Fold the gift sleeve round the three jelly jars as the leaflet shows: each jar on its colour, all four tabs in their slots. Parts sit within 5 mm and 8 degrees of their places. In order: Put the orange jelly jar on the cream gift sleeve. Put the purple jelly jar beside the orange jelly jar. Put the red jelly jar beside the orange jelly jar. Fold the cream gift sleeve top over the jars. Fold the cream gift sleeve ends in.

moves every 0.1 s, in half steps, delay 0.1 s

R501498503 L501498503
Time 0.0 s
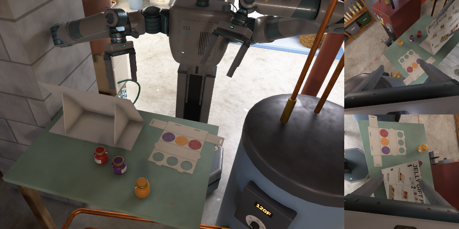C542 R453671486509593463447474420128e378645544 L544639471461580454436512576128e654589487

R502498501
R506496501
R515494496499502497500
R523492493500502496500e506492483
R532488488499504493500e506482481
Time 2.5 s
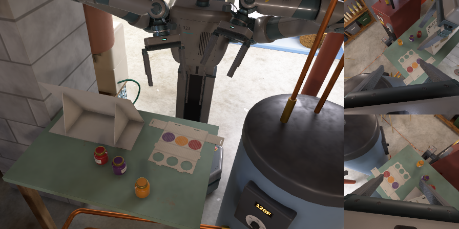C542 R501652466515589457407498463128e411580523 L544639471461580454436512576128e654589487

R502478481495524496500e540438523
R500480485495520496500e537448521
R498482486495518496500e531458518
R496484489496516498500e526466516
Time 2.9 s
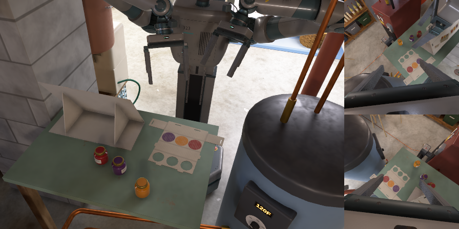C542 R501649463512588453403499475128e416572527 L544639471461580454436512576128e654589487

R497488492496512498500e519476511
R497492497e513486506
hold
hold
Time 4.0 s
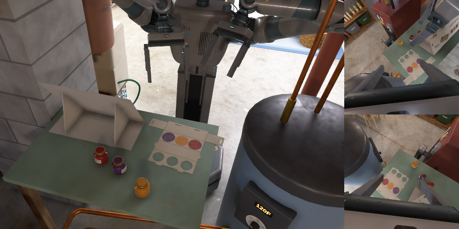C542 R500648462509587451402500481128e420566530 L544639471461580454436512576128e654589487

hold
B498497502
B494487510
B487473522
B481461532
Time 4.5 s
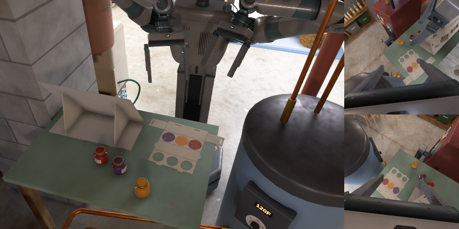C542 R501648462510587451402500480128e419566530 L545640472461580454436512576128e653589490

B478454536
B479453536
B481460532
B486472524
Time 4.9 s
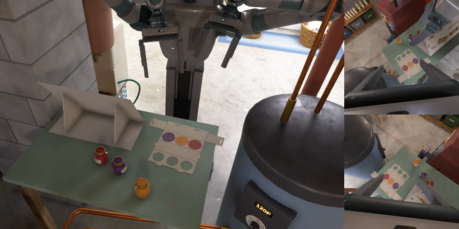C542 R494647473516586452405500469128e406566529 L537639488467580449428513568128e644589519

B494487512
hold
hold
hold
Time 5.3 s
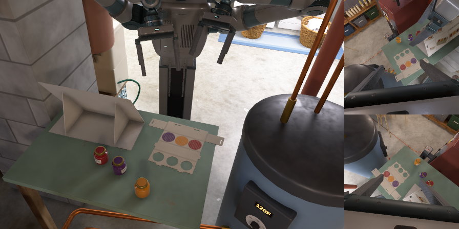C542 R495648474517587453406500466128e405566528 L537640489469580449425512565128e643589524

hold
hold
hold
hold
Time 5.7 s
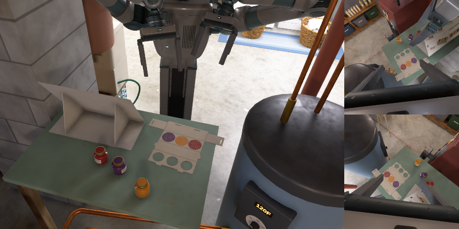C542 R495647475517586453406500466128e405566529 L537639490469580449425513565128e642589524

hold
hold
hold
hold
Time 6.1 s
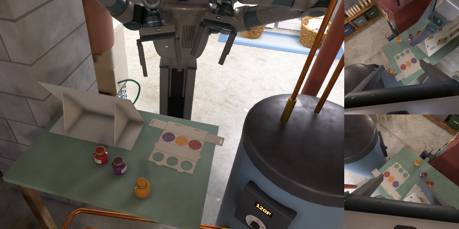C542 R495648474517587453406500466128e405566529 L537639490469580449425512565128e642589523

hold
L486512483500498500468
L473530462502496501500
L458552437504494502500
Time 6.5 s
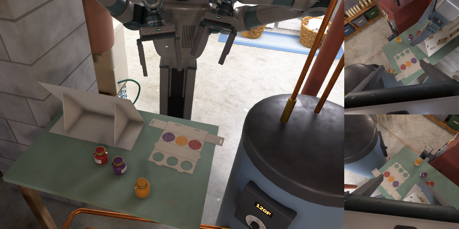C542 R495647474517587453406500466128e405566529 L537640489469580449425512565126e642589523

L449568424504494502500
L444578420504492502500
L443582422502492501500
L441580421501492503500e434544431
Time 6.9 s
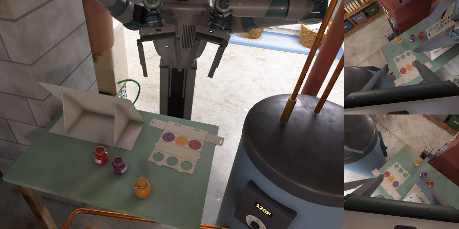C542 R495648474517587453406500466128e405566529 L529650477470581450423510563096e633594511

L440580418501492503500e435546436
L442580415501490503500
L440580409503490503500
L437582406503486503500
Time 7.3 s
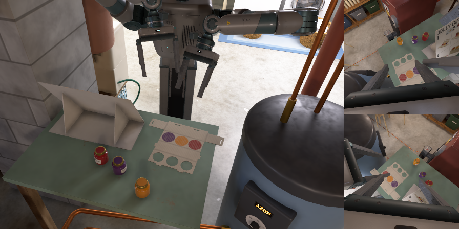C542 R492648473514587452405497468122e405566529 L518666462470582451420507560094e622604499

L436584403503484499500
L434588402503480497500
L431590399506476492500
L431596405509474489500
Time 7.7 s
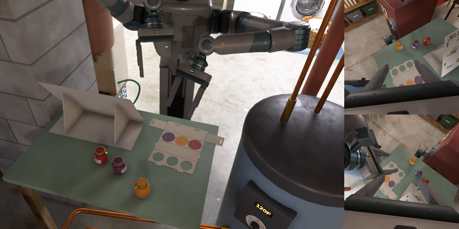C542 R492649473511587451405495470123e407565529 L510677448465579450420502560095e617614493

L434590409505476489500
L438582413501480492500
L442578415502484496500
L444576415501486498500e401554475
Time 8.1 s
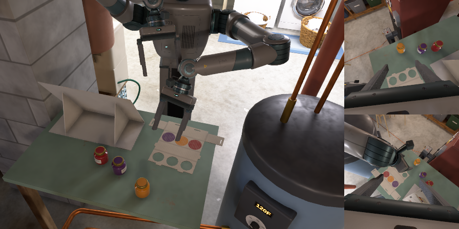C542 R495648474516587453406499466128e405566529 L498693432472583452415502552096e598623485

L446576416502488501500e403558481
L449570422502490501500
L454562431501492503500
L465546447499494502500
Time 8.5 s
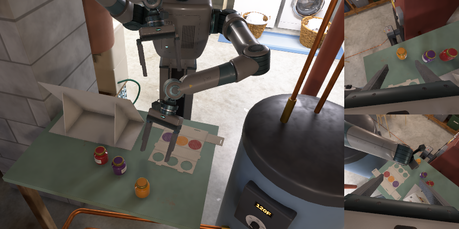C542 R495648474517587453406500466128e405566529 L488707417476585452411501546096e582632481

L474534460
L486516478
L495506491
hold
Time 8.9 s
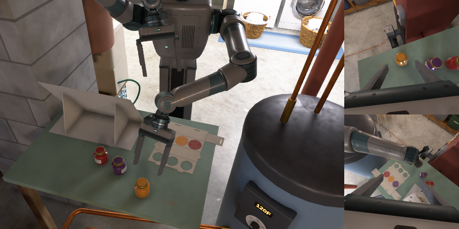C542 R495648474517587453406500466128e405566529 L483714409477585452410500543096e572639480

hold
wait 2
L503496503
L503494503
hold
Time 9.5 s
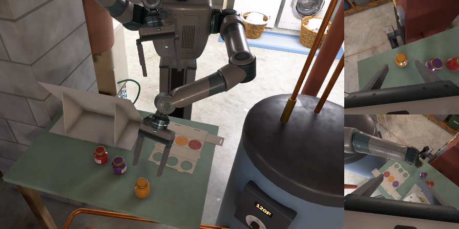C542 R495648474517587453406500466128e405566529 L483714408477584451410500543096e572639480

hold
hold
L497516492
L493536481
L487558470
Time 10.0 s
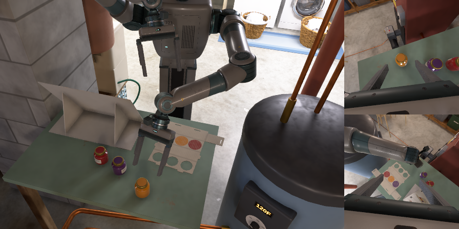C542 R495647474517587453406500466128e405566529 L483715407477584451410500543096e571641480

L483568464
L483566464
L485558469
L489546475
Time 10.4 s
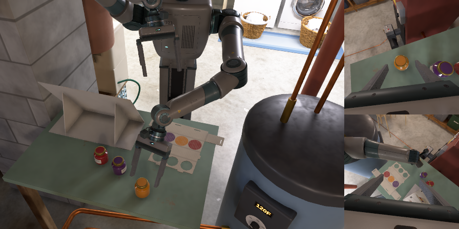C542 R495648474517587453406500466128e405566529 L480726402477585452410500543096e564648481

L493534481
L496520489
L500508496
hold
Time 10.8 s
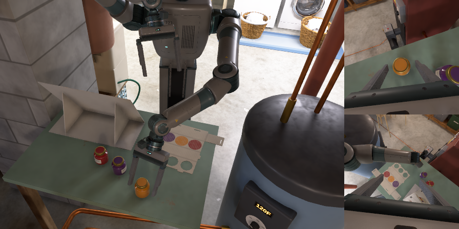C542 R495648474517587453406500466128e405566529 L478733398477584452410500543096e558654482

hold
hold
L503498503500498500460
L503498503500500500460
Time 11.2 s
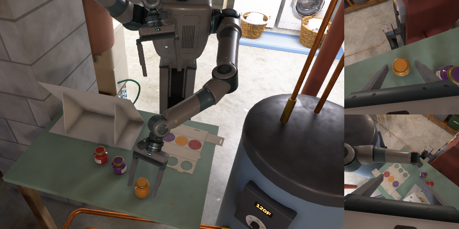C542 R495648474517587453406500466128e405566529 L478733398477584451410500543084e558654482

L501496503500500500460
hold
L501494503
L503478503
L503460503e502476496
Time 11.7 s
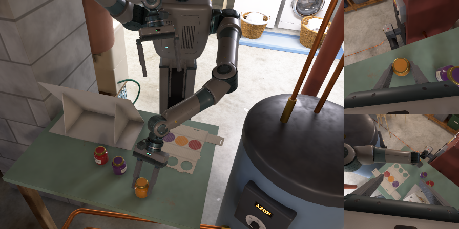C542 R495648474517587453406500466128e405566529 L478733398477584451410501543057e558654482

L504444502e503464497
L503440503
L502446505
L502458505
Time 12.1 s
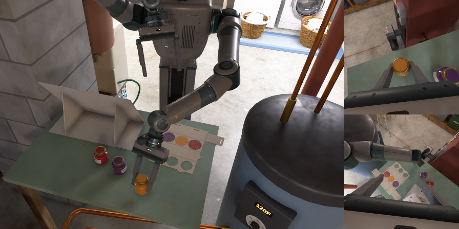C542 R495647474517587453406500466128e405566529 L478725398477584451410501543057e560648481

L501472503
hold
hold
hold
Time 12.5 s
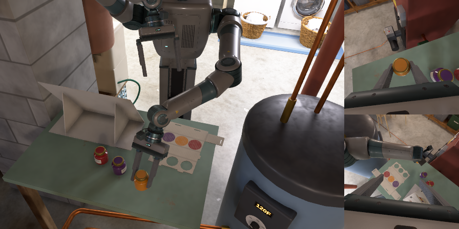C542 R495648474517587453406500466128e405566529 L478721398477584451410501543057e560646481

L515496526
L530496551
L547496580499502502500
L558494601502504501500
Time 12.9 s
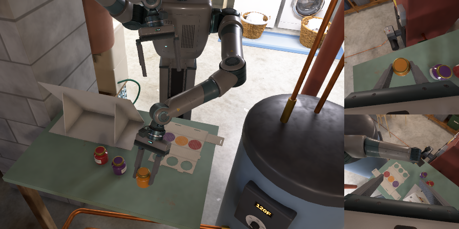C542 R494648474517587453406500466128e405566529 L481721404477584451410501543057e569644480

L564496612502506501500e603476500
L567498615
L566498617502504501500
L566498617503504499500
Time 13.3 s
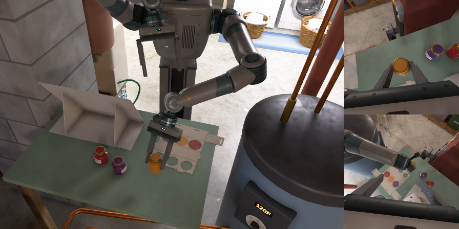C542 R495648474517587453406500466128e405566529 L492720423475584451411500546057e587640481

L564498616503504499500
L564498616503504499500
L564498616502504501500
L566498617500504500500
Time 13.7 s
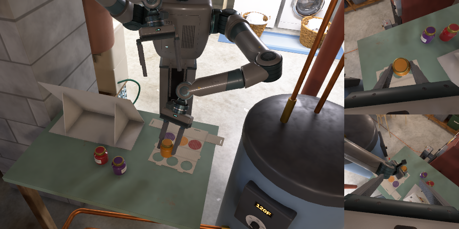C542 R495648474517587453406500466128e405566529 L503721443474584452412500548057e602639484

L566498617500504500500
L563502614501504498500
L555518602
L544534583503502499500
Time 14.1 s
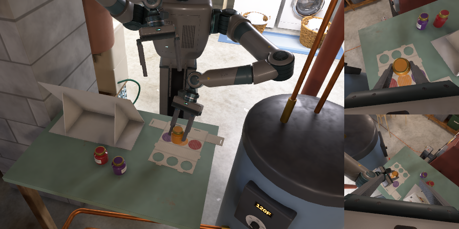C542 R495647474517587453406500466128e405566529 L513721460473584453413500550057e611640487

L528548554502502501500
L515552526
L505546509
L501536503
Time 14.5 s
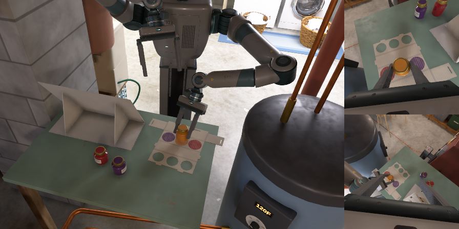C542 R495648474517587453406500466128e405566529 L518730468472584454414499550057e616648490

L499520502
L498508504
hold
hold
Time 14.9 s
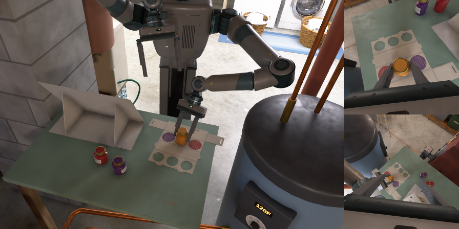C542 R495647474517587453406500466128e405566529 L517733468472584454414500550057e616650490

hold
L501500503500500500517
hold
hold
hold
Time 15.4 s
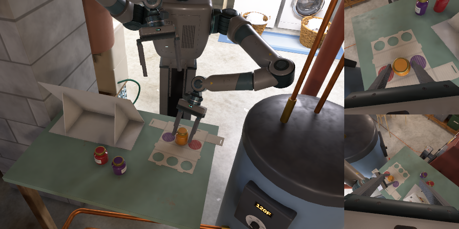C542 R495648474517587453406500466128e405566529 L517733469472584454414500551074e616650490

L501494503
L506476511
L512454523
L518424532
L517406532500502500522
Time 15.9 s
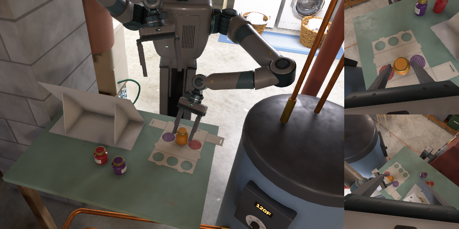C542 R495648474517587453406500466128e405566529 L518730470472584454414499550074e617648490

L492404514498508499500
L461420489497514501500
L428450459497520503500
L411480440497522503500
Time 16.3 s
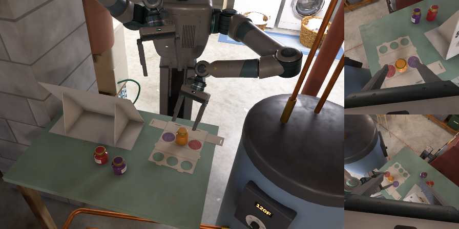C542 R495647474517587453406500466128e405566529 L518715473470584454416500554096e618637490

L400498429496524505500
L399504426496526505500
L398504425496526505500
L399504426496526505500
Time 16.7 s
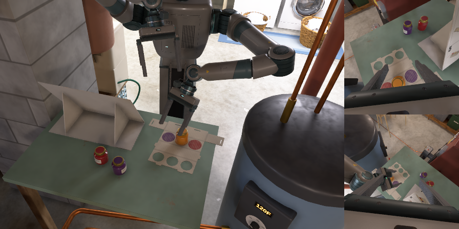C542 R495648474517587453406500466128e405566529 L502713461463582457424499565096e608634486

L399504426495526506500
L400506424495526506500
L400506424495524506500
L404506426495524506500
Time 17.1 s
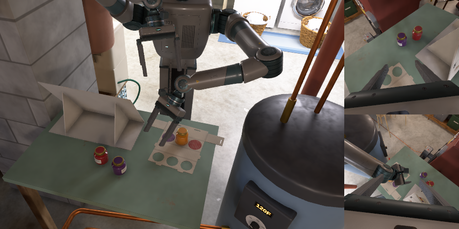C542 R495648474517587453406500466128e405566529 L482714446453580463437499577096e592635482

L411504434493522506500
L424504444494520504500
L441502456496514505500
L456500467497510503500
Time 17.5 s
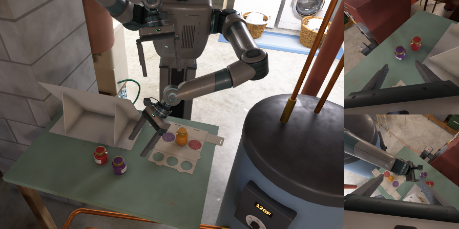C542 R495648474517587453406500466128e405566529 L468715436447578467446499584096e582636481

L476500480
L490500493497504501500
hold
L501498503
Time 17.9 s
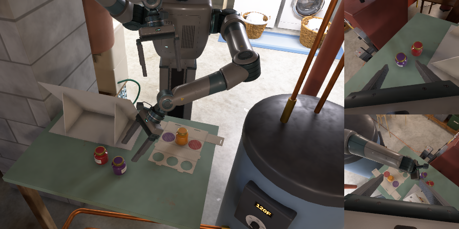C542 R495648474517587453406500466128e405566529 L462715431445577469451500587096e576638480

hold
hold
L491516496
L479534488
L464552482
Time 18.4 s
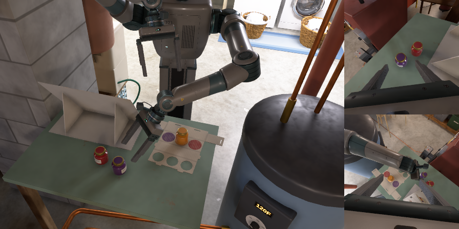C542 R495647474517587453406500466128e405566529 L462716430445577469451500587096e575638480

L458560477
L457560479
L461552480e439546508
L470540484
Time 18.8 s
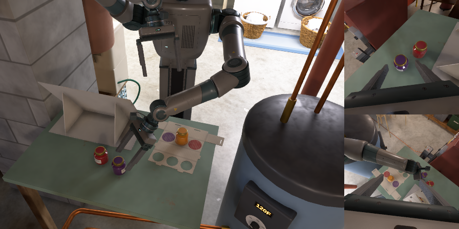C542 R495648474517587453406500466128e405566529 L455726427445577469451500587096e566647481

L477532488
L487518494
hold
hold
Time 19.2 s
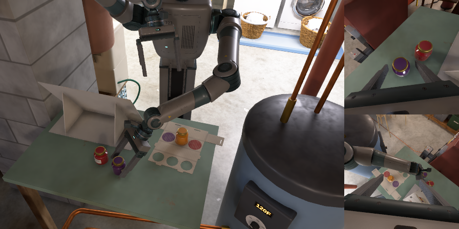C542 R494648474517587453406500466128e405566529 L450733424445577469451500587096e559652482

hold
hold
L501496503500500500460
L501496503500500500460
